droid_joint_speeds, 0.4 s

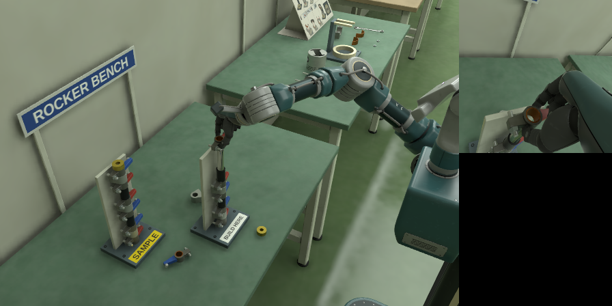R joints 125 -7 -100 63 82 -95 109, 607 151 1093, 23 12 -96, 76 -65 10, 13, tips 15 28 124, 15 67 125, 7 45 63, -10 42 56, -22 42 51. Torso joints 542. Base. Camera 102 978 1825, 39 -68 -63, -87 -50 0

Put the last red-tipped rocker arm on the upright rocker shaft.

[-0.11, 0.02, 0.10, 0.06, -0.12, -0.08, 0.08, 1.00, 0.000, 0.000, 0.000, 0.000, 0.000, 0.000, 0.000, 0.000, 0.000, 0.000, 0.000, 0.000, 0.000, 0.000, 0.000, 0.001, 0.000, 0.000, 0.000]
